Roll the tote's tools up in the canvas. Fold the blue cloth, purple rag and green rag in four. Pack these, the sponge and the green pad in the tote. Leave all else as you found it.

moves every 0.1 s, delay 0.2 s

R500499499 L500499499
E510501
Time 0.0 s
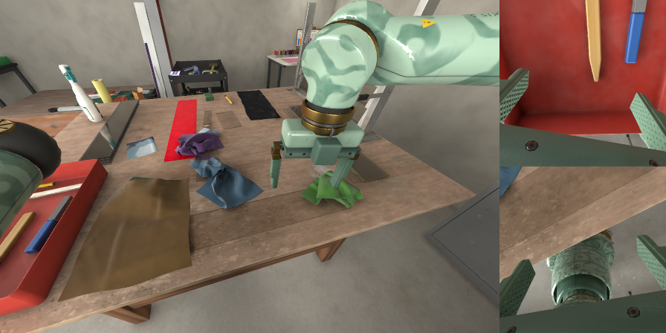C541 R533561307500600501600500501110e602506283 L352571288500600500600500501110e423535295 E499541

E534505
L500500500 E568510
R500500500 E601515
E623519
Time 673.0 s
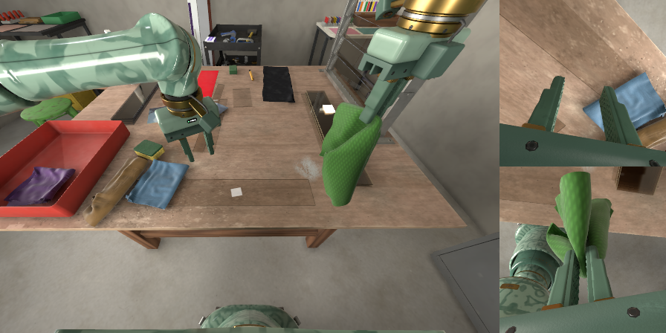C550 R560544315500600500594500533009e619509277 L475575321500600500413500451039e409524294 E500550

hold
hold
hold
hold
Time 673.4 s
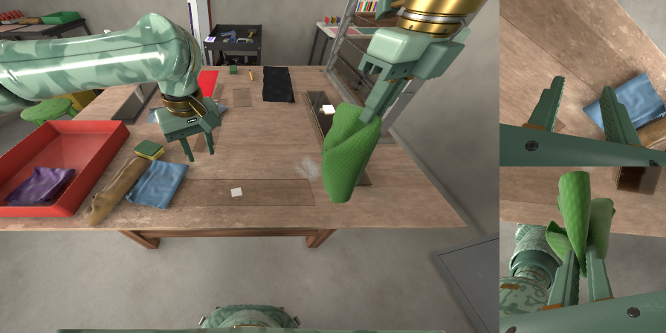C550 R560544315500600500594500533009e619509277 L475575321500600500413500451039e409524294 E500550

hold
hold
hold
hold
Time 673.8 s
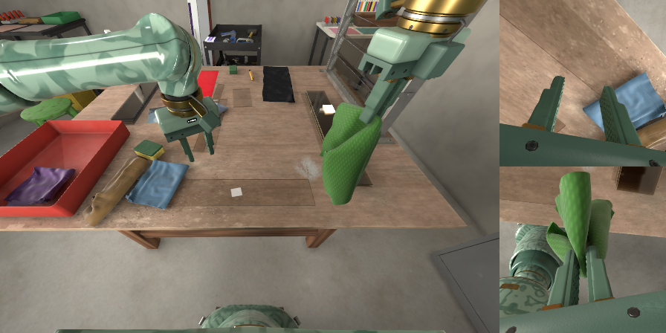C550 R560544315500600500594500533009e619509277 L475575321500600500413500451039e409524294 E500550

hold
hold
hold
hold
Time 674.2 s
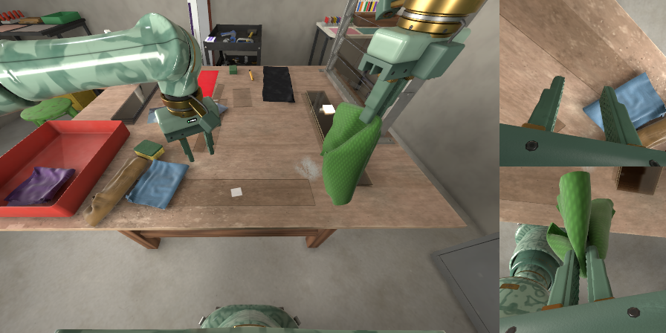C550 R560544315500600500594500533009e619509277 L475575321500600500413500451039e409524294 E500550

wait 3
R499500499
R495502500 L497500499500498500500
R489504500500501500500 L493500499500496500500
R481507501500502500500 L488500499500493500500
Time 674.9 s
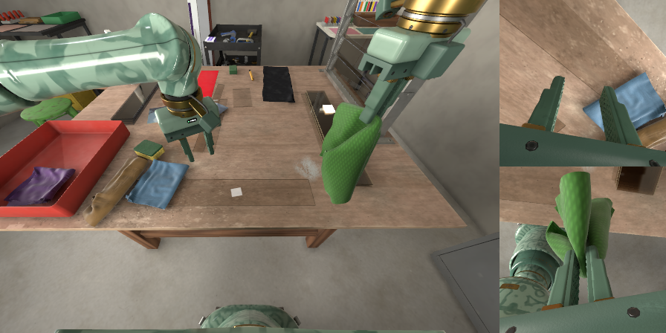C550 R560544315500600500594500533009e619509277 L475575321500600500413500451039e409524294 E500550

R476509502500503500500 L486501499500492500500
R474510502500503500500 L485501499500491500500
R474511502501503500500 L485501499500491500500
R474511501501503500500 L484500500500490500500
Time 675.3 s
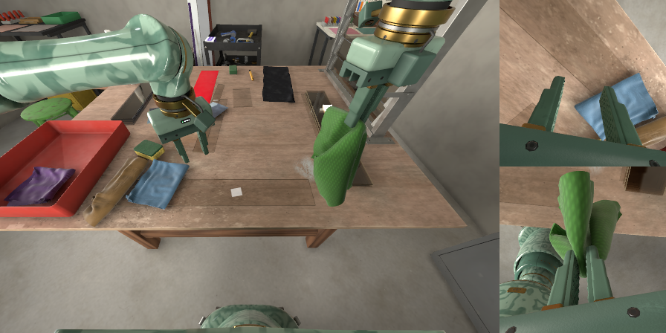C550 R553547315500600499595500531009e614509281 L471576321500600500417500444039e405524292 E500550

R474510501500503501500 L484501499500490500500
R474510502500503501500 L484501499500491500500
R474511502 L485501499500491500500
R474510502501502500500 L485501499500491500500
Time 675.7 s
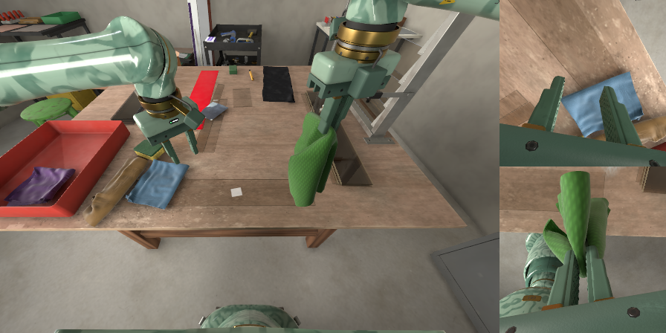C550 R543551316500600500596500527009e607509286 L465576321500600500426500433039e400523288 E500550

R474510501501503500500e480506513 L485501499500491500500
R474510501500503500500 L485500499500491500500
R475511502500503501500 L486500499500490500500
R475512503500503501500 L487500499500490500500
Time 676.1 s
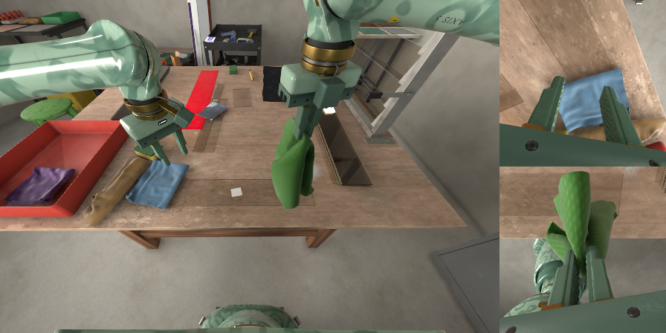C550 R532556317501600500597500523009e598510292 L459577320500600500436500424039e396524285 E500550

R476513504501503500500 L488501499500490501500
R480516506501504500500 L487502499500490501500
R484519510501505500500 L487502499500489500500
R489521513500505501500 L490502499500489500500
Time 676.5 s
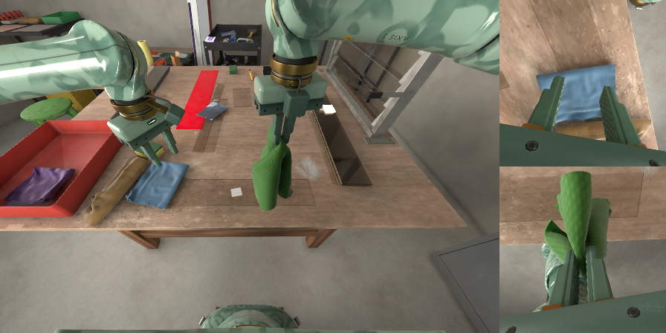C550 R521561319500600500598500519009e589512296 L453577320500600500447500415039e392523281 E500550

R493522514500505501500 L492502500500489500500
R497522516501505501500 L495502500500491500500
R498521518502504500500 L496501500500492500500
R498520519503503500500 L497501499500493500500
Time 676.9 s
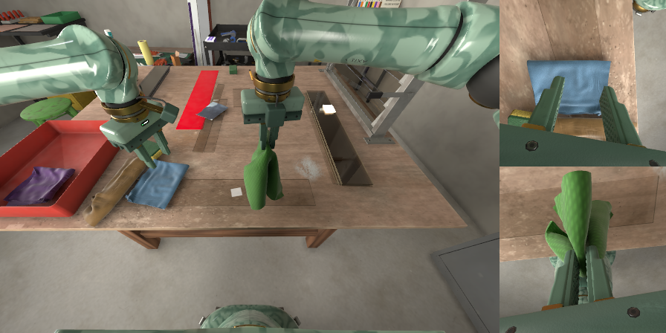C550 R516571325500600499599500511009e583519300 L448578320500600500463500407039e389524278 E500550

R499519520503503500500 L497501499500494500500
R500519521503503500500 L497501499500495500500
R500518521503503500500 L498501500500495500500
R500518521504503501500 L498501500500494500500
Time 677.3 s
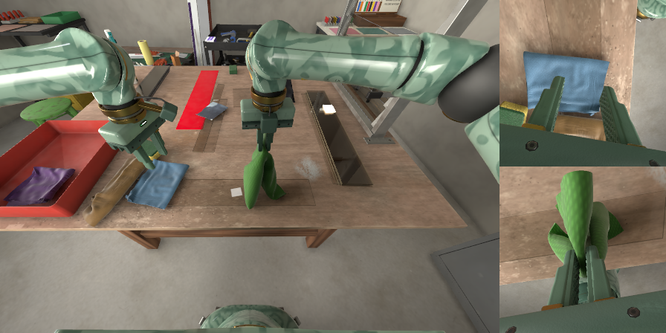C550 R515578332500600502600500506009e581524301 L447579320500600500471500404039e388524278 E500550

R500518521504502501500 L498501499500494500500
R500519521504502500500 L498500499500495500500
R499519521503502500500 L498500499500495500500
R500520520503501500500 L498501500500494500500
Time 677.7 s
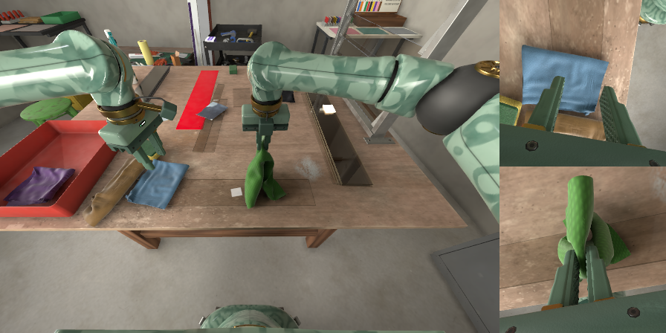C550 R515587342500600507600500502009e577531303 L446580320500600500480500402039e388524277 E500550

R500519520504501501500 L499502500500494500500
R500520520505500501500 L500501499500493500500
R500520519504500500500 L500501499500493500500
R500520519504500500500 L500501499500493500500
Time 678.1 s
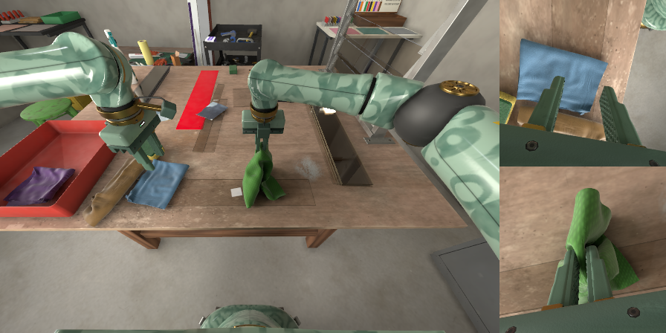C550 R515595350500599510600500500009e575536303 L445580320500600500487500401039e388523277 E500550

R500519519504500500500 L500501500500494500500
R500516515504500500500 L500501500500495500500
R500511511 L500500499500496500500
R500506506 L500500499
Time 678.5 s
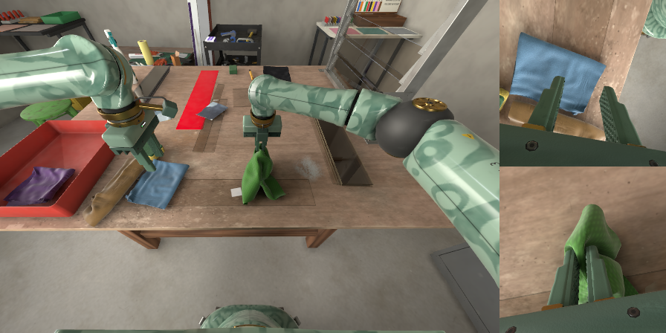C550 R515604358500599515600500500009e570542303 L445581320500600500497500400039e388523277 E500550

hold
hold
hold
hold
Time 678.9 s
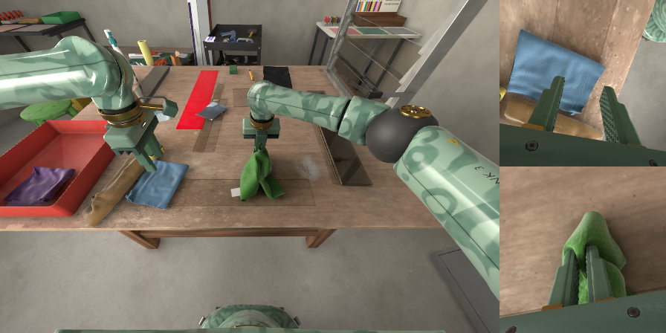C550 R515607361500599517600500500009e568545303 L445581320500600500500500400039e388523277 E500550

hold
R500501501501500500500
R500504503502500500500
R500507505503500501500
R500509507503500501500
R500510508503500500500
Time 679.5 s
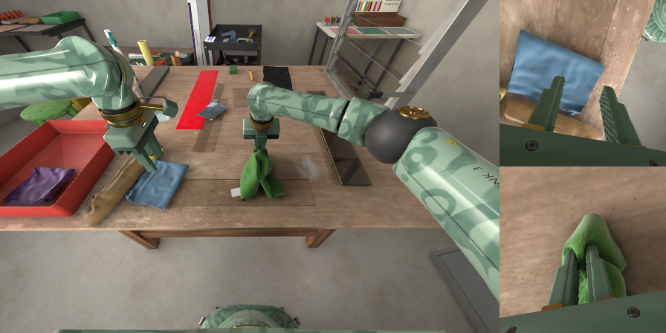C550 R515608362500598519600500500009e568546303 L445581320500600500500500400039e388523277 E500550

R499510507504499500500
R500508506
R500506504502500500510
hold
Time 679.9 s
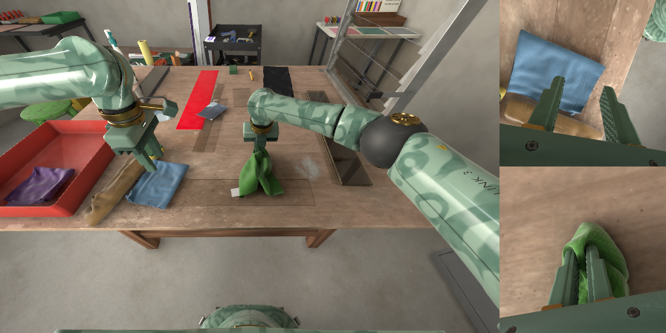C550 R515613366500597523600500501009e567548303 L445581320500600500500500400039e388523277 E500550

R500501500501500500514
R500499500
R500499500500500500511
hold
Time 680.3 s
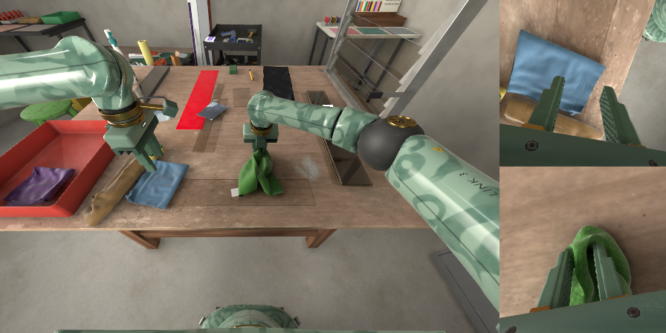C550 R515614366500597524600500501023e566549303 L445581320500600500500500400039e388523277 E500550

R500498499
R500493498499499500500
R501486496498498500500
R501477494496496500500
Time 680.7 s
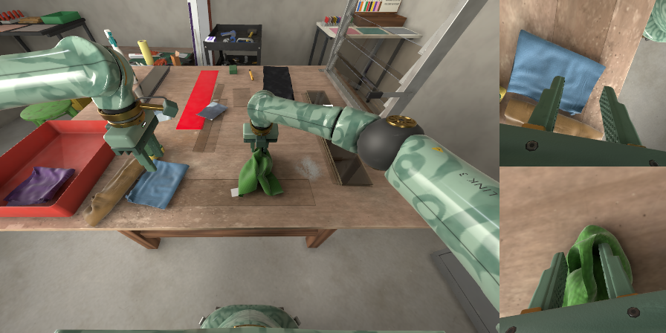C550 R515613366500597524600500501034e566549303 L445581320500600500500500400039e388523277 E500550

R502472492494495499500
R504472490493492498500
R508477487494490498500
R512483485496487499500
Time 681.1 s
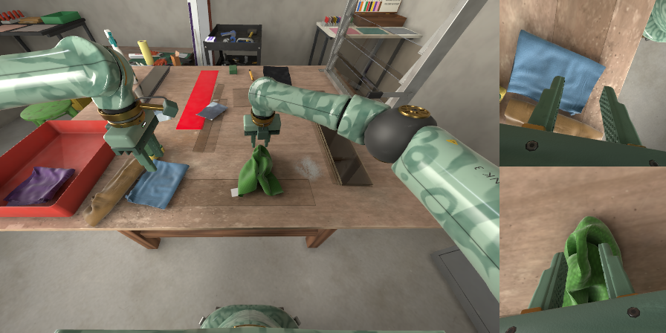C550 R516604364499598518600499507034e567545303 L445581320500600500500500400039e388523277 E500550

R514489484497485499500
R515493484497483499500
R516495483497483498500
R517496482497483498500
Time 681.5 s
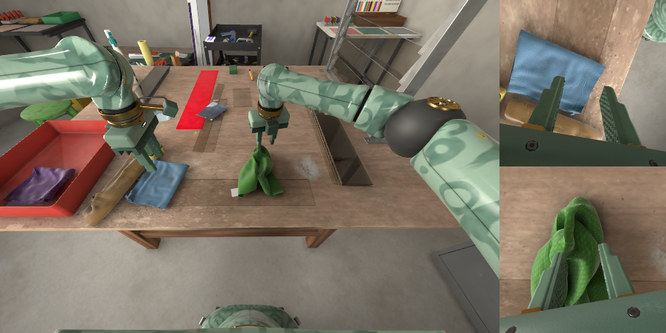C550 R521597357498599512596498529034e577541303 L445581320500600500500500400039e388523277 E500550

R517496482497483499500
R517496483497483499500
R518496483497483499500
R517496482497484499500
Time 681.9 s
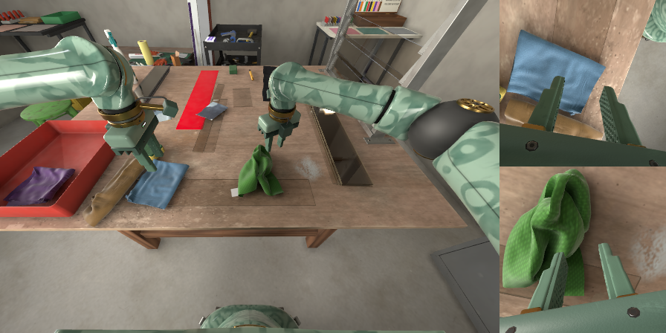C550 R527596351498600509587498549034e584541302 L445581320500600500500500400039e388523277 E500550

R517496482497483498500
R517496482498483498500
R518496483498483499500
R518496483497484499500
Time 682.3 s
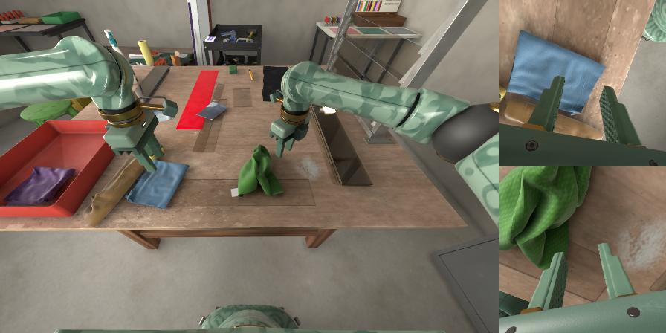C550 R534594344498600505573498568034e593541299 L445581320500600500500500400039e388523277 E500550

R517497483497484498500
R513497486498487499500
R510497489498490499500
hold
